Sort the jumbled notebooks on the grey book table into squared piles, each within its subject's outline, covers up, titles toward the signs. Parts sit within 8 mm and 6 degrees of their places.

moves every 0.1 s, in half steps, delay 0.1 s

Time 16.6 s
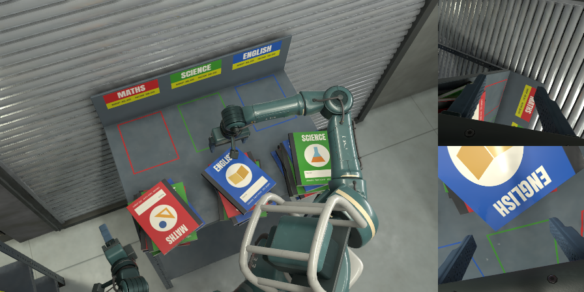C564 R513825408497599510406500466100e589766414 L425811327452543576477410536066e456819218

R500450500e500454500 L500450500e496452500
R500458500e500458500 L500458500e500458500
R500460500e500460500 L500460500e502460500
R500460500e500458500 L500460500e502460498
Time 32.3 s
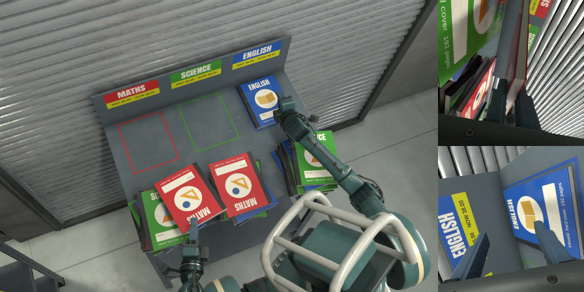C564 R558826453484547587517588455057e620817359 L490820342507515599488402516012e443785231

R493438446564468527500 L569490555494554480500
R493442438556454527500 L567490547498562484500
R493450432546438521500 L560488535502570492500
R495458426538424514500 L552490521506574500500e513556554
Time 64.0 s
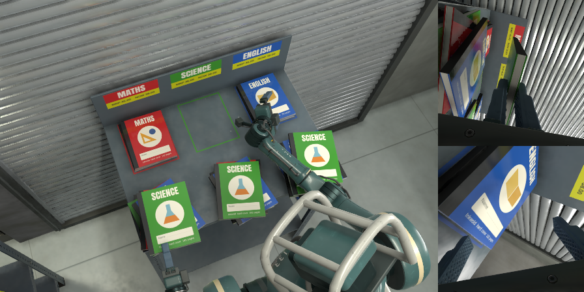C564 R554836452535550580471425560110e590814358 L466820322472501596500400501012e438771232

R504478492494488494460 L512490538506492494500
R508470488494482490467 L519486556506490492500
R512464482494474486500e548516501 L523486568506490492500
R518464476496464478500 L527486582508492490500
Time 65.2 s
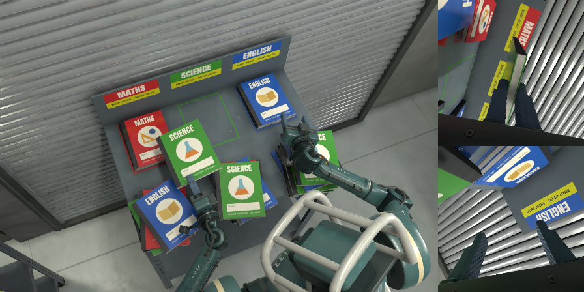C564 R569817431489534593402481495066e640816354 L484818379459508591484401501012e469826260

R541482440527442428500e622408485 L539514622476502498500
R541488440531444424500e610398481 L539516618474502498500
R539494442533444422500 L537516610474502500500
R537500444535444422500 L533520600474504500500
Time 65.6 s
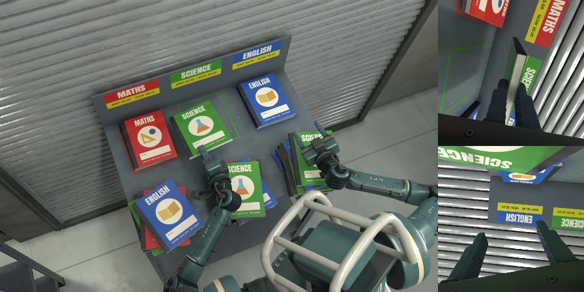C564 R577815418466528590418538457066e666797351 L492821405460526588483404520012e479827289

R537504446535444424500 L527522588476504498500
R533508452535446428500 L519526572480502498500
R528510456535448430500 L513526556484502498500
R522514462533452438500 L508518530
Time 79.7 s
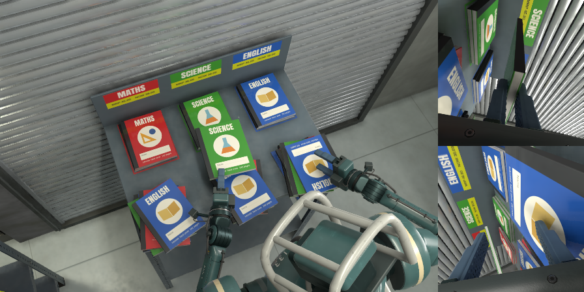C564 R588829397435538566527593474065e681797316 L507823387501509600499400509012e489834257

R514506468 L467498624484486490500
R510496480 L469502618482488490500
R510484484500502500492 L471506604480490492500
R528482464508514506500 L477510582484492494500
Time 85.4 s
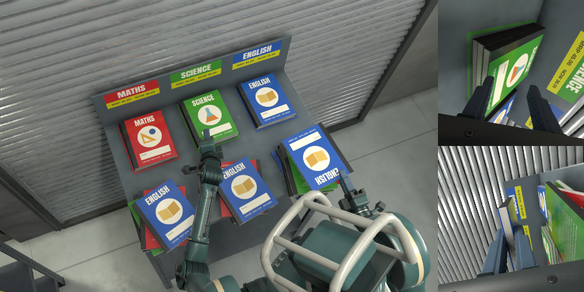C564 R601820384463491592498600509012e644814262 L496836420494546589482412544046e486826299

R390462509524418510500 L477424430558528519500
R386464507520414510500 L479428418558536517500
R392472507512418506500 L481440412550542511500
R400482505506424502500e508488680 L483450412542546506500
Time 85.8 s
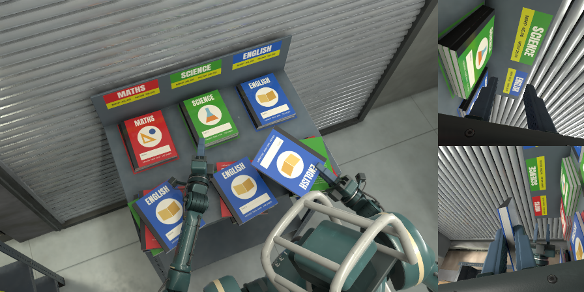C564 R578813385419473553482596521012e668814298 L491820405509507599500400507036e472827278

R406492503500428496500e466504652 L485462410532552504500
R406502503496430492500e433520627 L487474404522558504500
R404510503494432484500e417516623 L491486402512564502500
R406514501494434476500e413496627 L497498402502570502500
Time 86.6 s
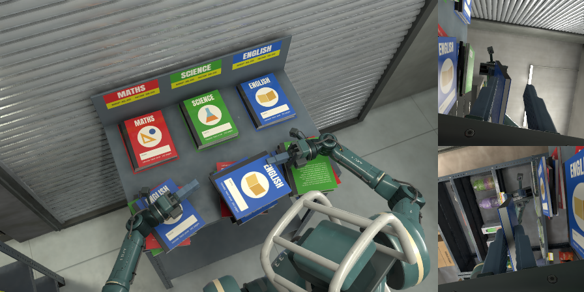C564 R541815386409496460495600501012e646811357 L490813366583490555495401488036e437792266

L550514477484538510500
R502498500498500502500 L558504503
L558500517
L552500519500500500464
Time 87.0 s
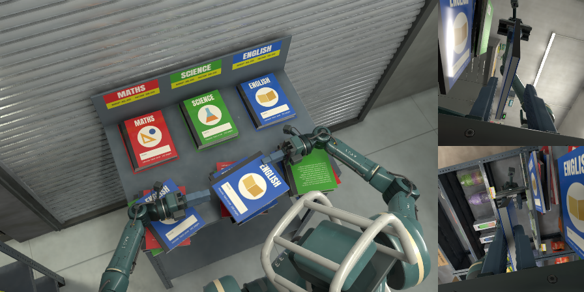C564 R540816386410501455500600501012e643809360 L500816360595500531500400500036e437791273

R498498500498500502500 L540500514
L526500508
L514500504
L506500502
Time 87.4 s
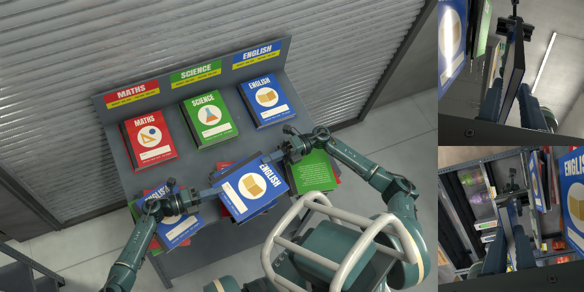C564 R539816387411500455500600500012e643809360 L509816363595500531499400500019e439793277

R500498498
hold
hold
R498498498498500502528
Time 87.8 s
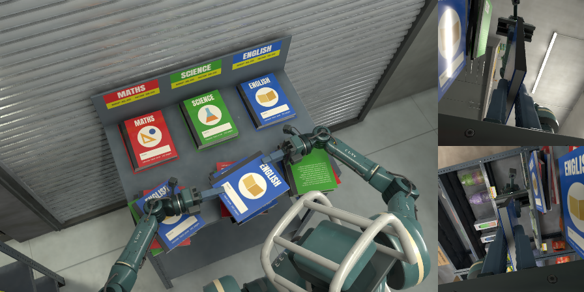C564 R539816387411500455500600500012e643809360 L510816363595500531500400500012e439793277

R500500500500500500500
R504502502 L500500500
R510502504 L498498500
R516502506 L494498498
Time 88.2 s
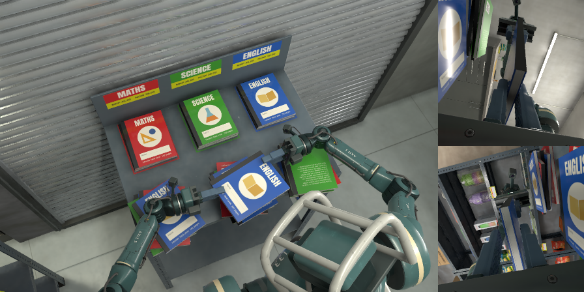C564 R540816387411500455500600501031e643809360 L510817363595500531500400501012e439793277

R530500514 L488498494
R544500522502502500496 L484498494502498500500
R560504525510510498500 L488500504504488506500
R570508525520522494500 L496502518504476514500
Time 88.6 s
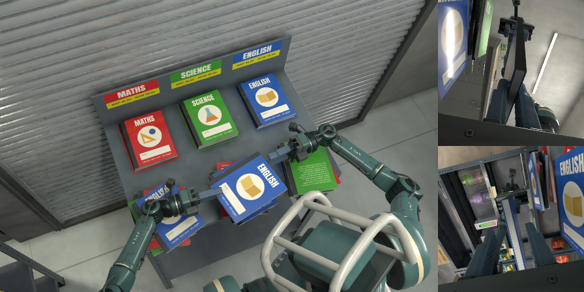C564 R546816390410500456500600501036e646808359 L508817363595501532501400500012e439793276

R572510519530532490500 L504502532506464518500
R564510513534538488500 L508502540510454520500
R546510501532540488500 L509502544512448518500
R526508490530540490500 L511500546514444514500
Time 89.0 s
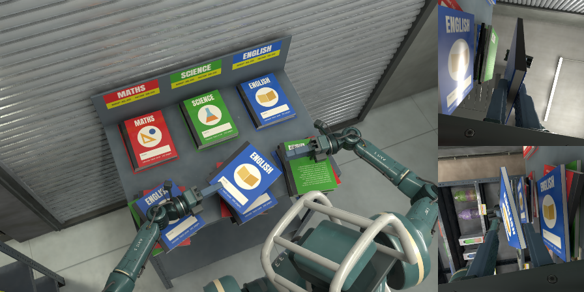C564 R560818394403513478509598520036e663801351 L508817369583511555515401498012e437791271

R500506478524544496500 L513498548512440510500
R478504470518546506500 L513498546510440504500
R462502466512550514500 L512496542510440494500
R452498463504554522500 L510496536510440486500
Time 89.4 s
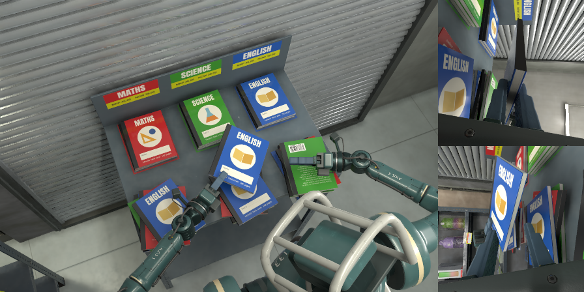C564 R561819389402517512520592533036e674797339 L510818379550512586525403499012e442801269

R446492463494558528500 L506496528508440480500
R442490465486560530500 L506494522508442474500
R438488475480558530500 L504494514508450472500
R434490485476554528500 L502494506508460476500
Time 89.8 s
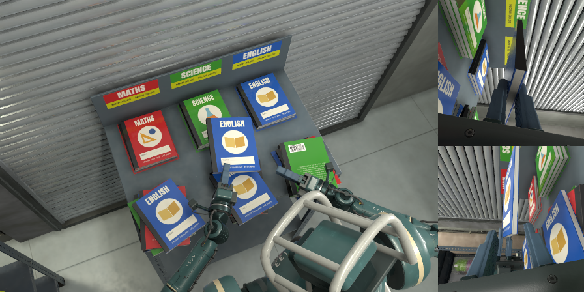C564 R550818382414500551514596523036e666815323 L512817385508503600512401502012e467825268

R432490497476544524500 L500496502504478486500
R436492509478532518500
R444494527486518510500 L500498502502500500500
R456498541
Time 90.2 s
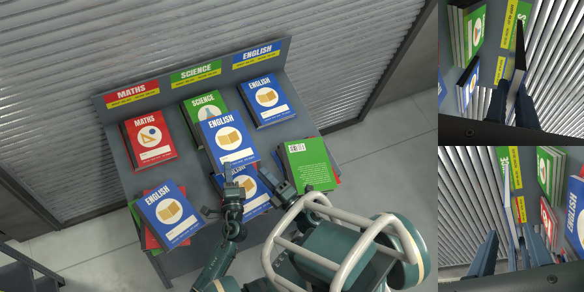C564 R536815381436498577501600503036e638833308 L512816386489501599500400501012e483833268

R463500546
R470500542500500500464
R478500528
R488500516
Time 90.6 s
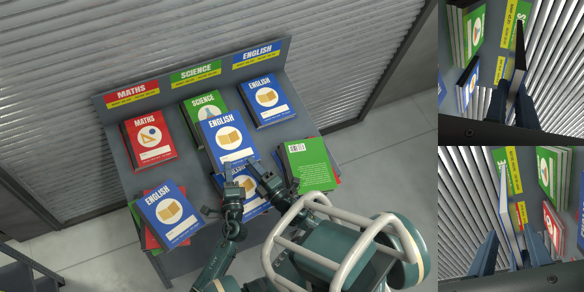C564 R527815390438499578500600501033e627835316 L512816386489501599500400501012e483833268

R494500508
hold
hold
hold
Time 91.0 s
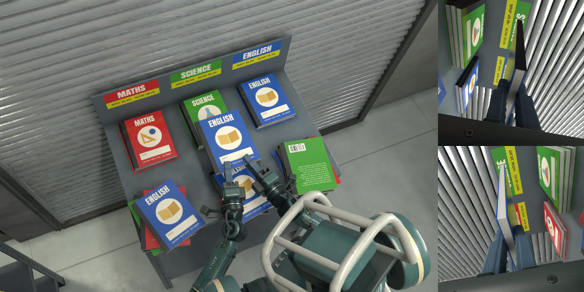C564 R525815392438499578500600501012e625835318 L512816386489501599501400501012e483833268

hold
L500500498500500500528
R500500500
R500498502 L500502492
R500498504 L500500484
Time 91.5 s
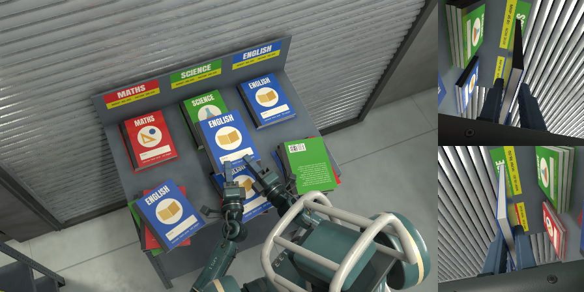C564 R525816392438500578500600501012e625835318 L512816386489501599500400501026e483833268

R500498512 L502500468
R502498522 L501502454500500500526
R512498538496506498500 L479502450498500498500
R523502554490512492500 L449504453496498498500
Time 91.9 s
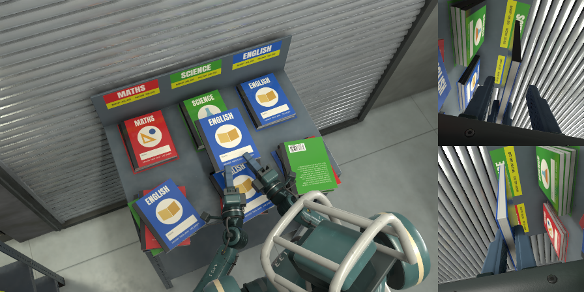C564 R525816395438500578500600501012e625835320 L512816380489501599500400501048e482833261

R537504568486514488500 L422506459492498498500
R547506579484512484500 L406508465488498498500
R555506587480510484500 L392508467486498496500e406434457
R559508591478506484500 L386508469484496498500e406420459
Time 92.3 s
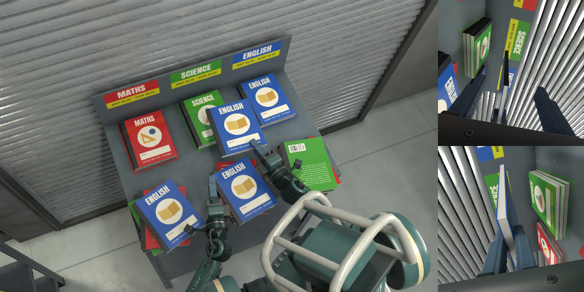C564 R533817409446514583509599490012e628832333 L497817371488507599499400507066e469825250

R563510593480502486500 L382508471482494498500e410408463
R565510595482498490500 L382508473480492498500e418402469
R563512589484494496500 L388506475478492498500e430400475
R563510587486492502500 L394504477478492498500e442402481
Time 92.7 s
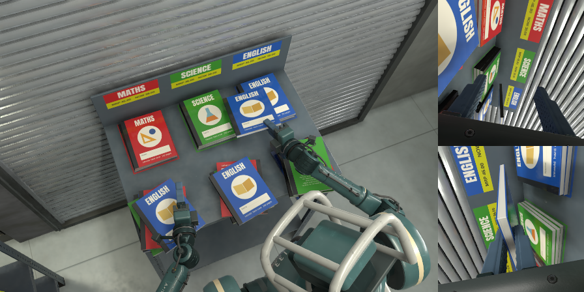C564 R546820429450533580520594474012e637821349 L472819364485520597496402520066e450806242

R559514577492494508500 L414502481482494498500e456414488
R553516571496496512500 L432502483486494498500e468428492
R543520560500496514500 L460502490
R533520550504498514500 L486500496498498500500
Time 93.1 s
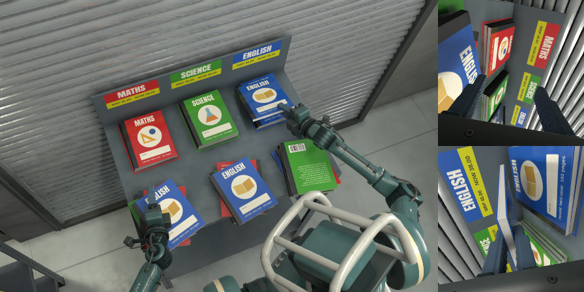C564 R559823446444537574518593467012e647810357 L453820360481533592493406533066e440787239

R520514528504500510500
hold
hold
hold
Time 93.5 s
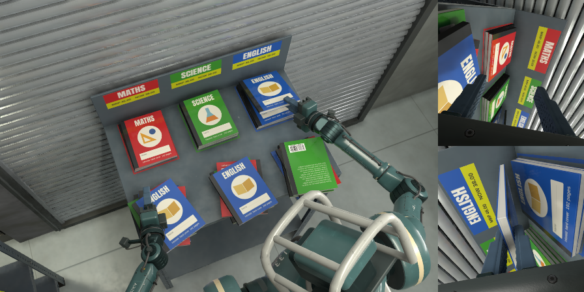C564 R563826453441532574512594469012e648807358 L451820360481534592493406533066e439785239

hold
R500500500
R498508502
R494524510502500500500
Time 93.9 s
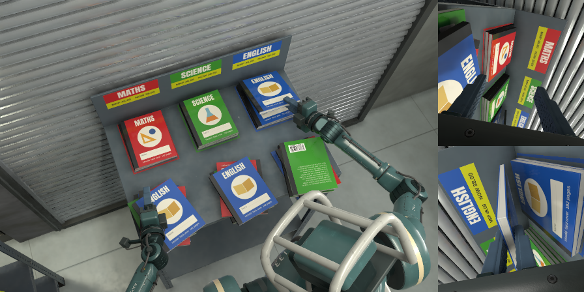C564 R563826453441532574512594469012e648807358 L451820360480534592493406533066e439785239

R494530512
R498522508
R500510502500500500512
hold
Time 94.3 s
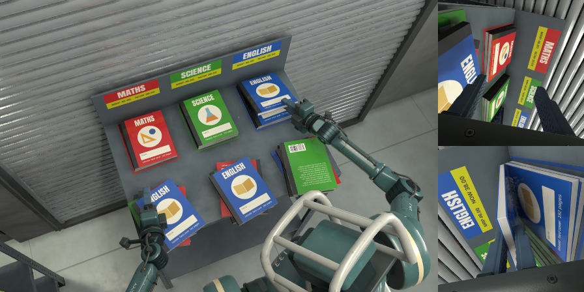C564 R562832455441532574512594469012e646808359 L451820360480534592493406533066e439785239

R500498500496502498515
R500500500488502496500
R500506498480500494510
R502520496474500490500
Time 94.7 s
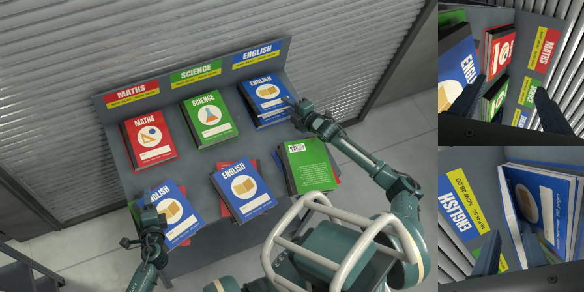C564 R562832455443538573514592463032e645807360 L451820360480534592493406533066e439785239

R504532492470500488509
R504536490468500490500
R504530490474500492500
R504520490484498494500
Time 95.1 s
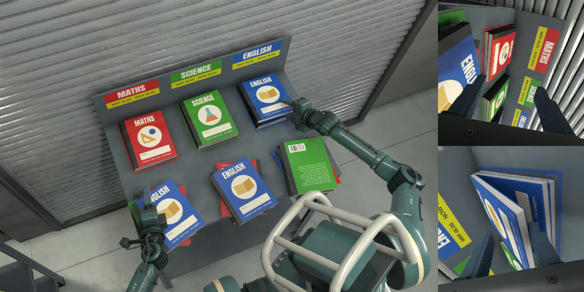C564 R563838453447557562521580444046e645801365 L451820360480534592493406533066e439785239

R504512486492498496500
R506502482
R508500476
R510498476
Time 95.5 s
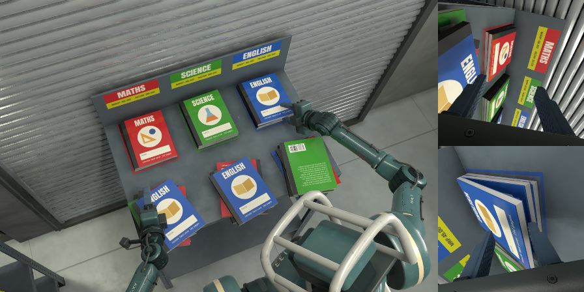C564 R564841450447562559523577440046e646800366 L451820360480534592493406533066e439785239

R504500490
R494500516
R490500524
R494500514
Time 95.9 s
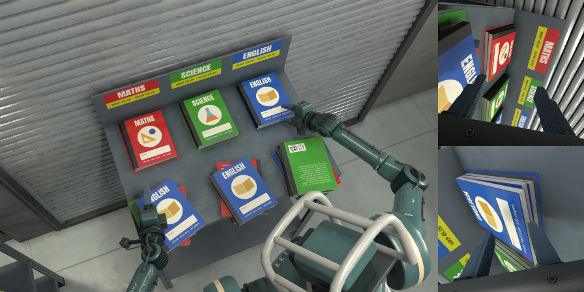C564 R564840450447562559523577440046e647800365 L451820359480534592493406533066e439785239

hold
hold
hold
R488486482508492504500 L520510506492518494500
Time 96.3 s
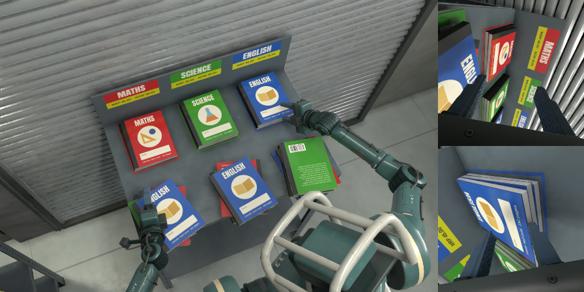C564 R564840451447562559523577440046e646800366 L451820360480534592493406533066e439785239

R474470460516480506500 L542520510488536486500
R467462440522472508500 L552522505498544480500
R461462426526470512520 L558518497510546476500
R455466407530468514500 L554514477512536484500
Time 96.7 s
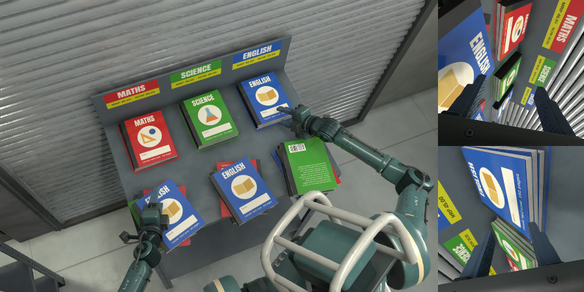C564 R558834441436551557527585454046e650800363 L460824361508537592492408538066e437781241

R451470395530468514500 L544506459510520500500
R451476387528470514500 L531504446498506518500
R451480383526474514500 L515502448490498530500
R451486383520478508500 L506500468490498524500
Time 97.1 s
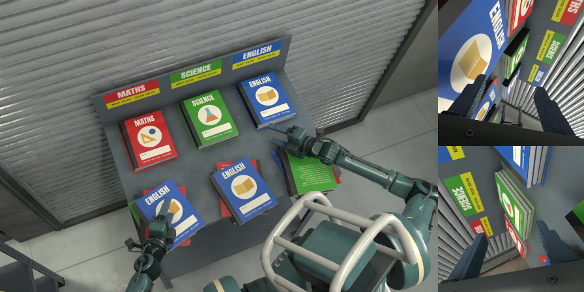C564 R548828418419532549525595480066e657803356 L468825352518536592500407536066e440781234

R449490381516482504500
R451496385510488500500e481562438
R455502389502494494500e469564436
R457508400496500490500e463558442
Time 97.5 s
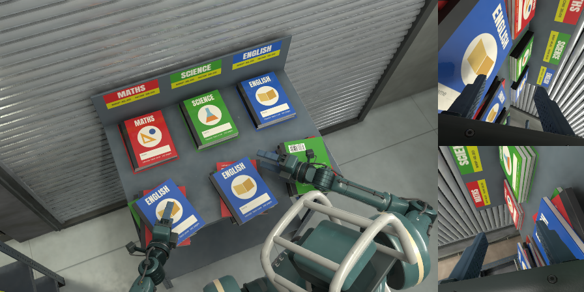C564 R538826393413526543525596492066e656814344 L468825349515540590507408539066e439775233

R459512414492502490500e457550452
R463516432488502488500
R467518448488502488500
R480512472492502494500
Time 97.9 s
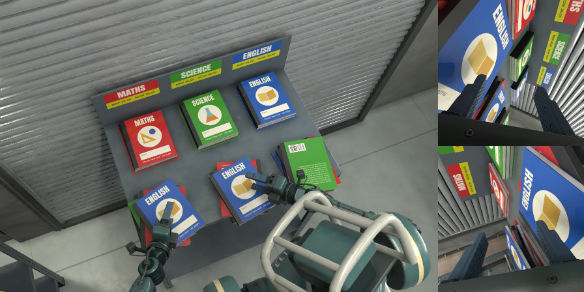C564 R529829376417536542533593486066e647825333 L468825349515540591507408539066e439776233

hold
R500502500
hold
hold
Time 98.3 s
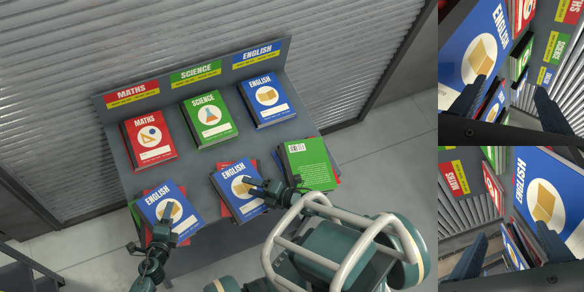C564 R528830374418538542534592483066e643827331 L468825349515540590507408539066e439775233

hold
R488514508500500498500 L494514514
R476526512 L490528528
R480528510 L492528524502500498500
R494522502 L500522506
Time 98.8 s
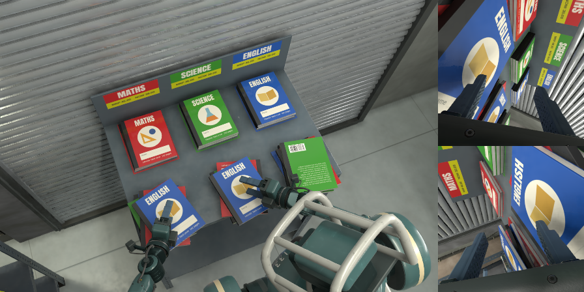C564 R525833375418539542535592483066e641828332 L467828352515540591507408539066e439779235

R510512492 L506512486
R520506482498500500500 L510508472
R532506474 L514508458
R538506468 L519508450
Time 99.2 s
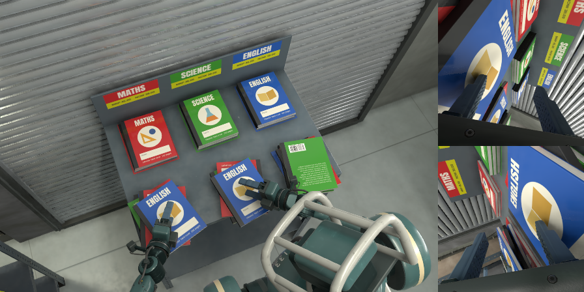C564 R526835374418538542534592483065e642828330 L468830350515538591506408538064e441782233

R536506472 L519506454
R526504480 L514504464
R516494488 L508496476
R514484488500500500492 L506484482498498500493
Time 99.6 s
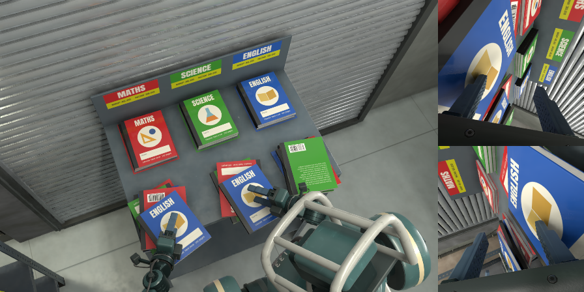C564 R533835368417538542534592483065e649826325 L472830342515538591506408538064e445781224

R530482474504500506500 L510482462508490500500
R550490459508500514500e559476429 L515488436516482500500
R563494451510500518486 L517494422520478502486
R559500455510500518500 L517500426520480502500
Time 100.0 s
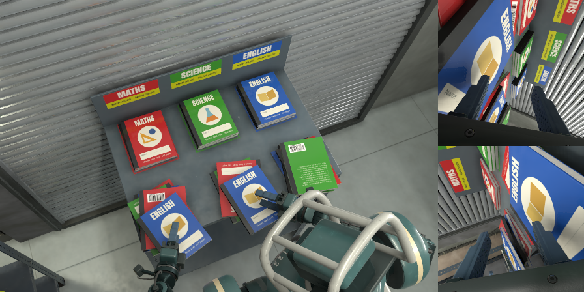C564 R539832363416533542530594485057e657823318 L474827333509534594503406534057e457784212

R550508461508500518500 L517508436520482502500
R548512461508500516500 L515512438518482500500
R548518461508500516487 L513518438518482500487
R540536468510500520500 L511536448524478500500
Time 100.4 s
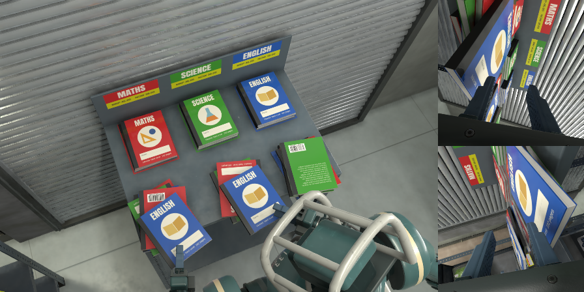C564 R551833354412519544517598492044e668814299 L477828318495520598501402520043e496793196

R528552478512500524500 L506552464526474500500
R508554492510500520500 L502554490522478500500
R484542506506500512500 L496544516514486500500
R458522520504500506500 L490526542
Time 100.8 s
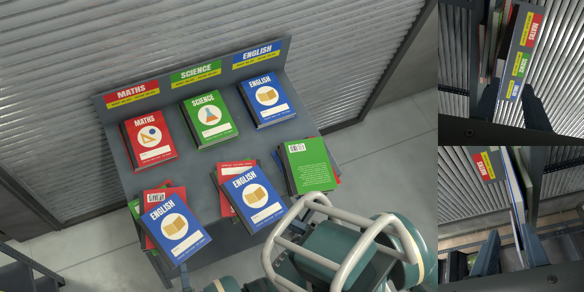C564 R558843349411503545502600499031e665813286 L479838310478503597500400503030e531801204

R448506527502500502470 L485508552502498500470
R460500522 L490500542500500500500
R480500510 L494500522
R494502504 L498500508
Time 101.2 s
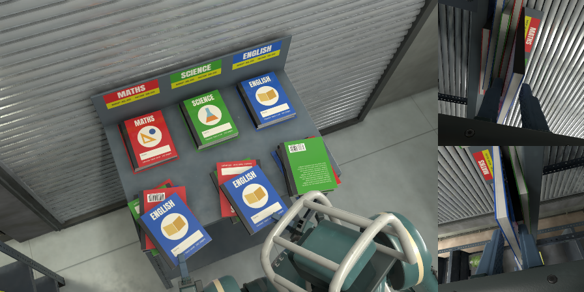C564 R549846353410499545500600501017e657821290 L477841320475500597500400500020e530810210

R498498502 L500498502
R500488500 L502488500
R498474500 L500472502
R492450502 L498450508
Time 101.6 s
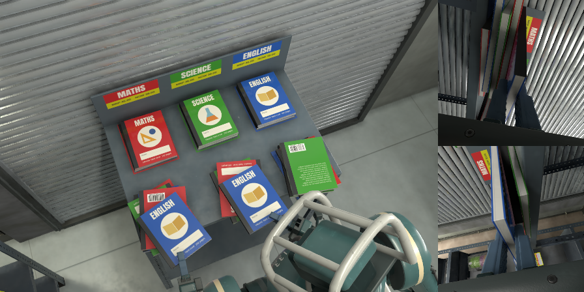C564 R548845354410500545500600500012e657821291 L477840321475501597500400501012e528810210

R486432506 L496432516
R480428512 L494430522
R480438512 L494438522
R488462506 L498462514
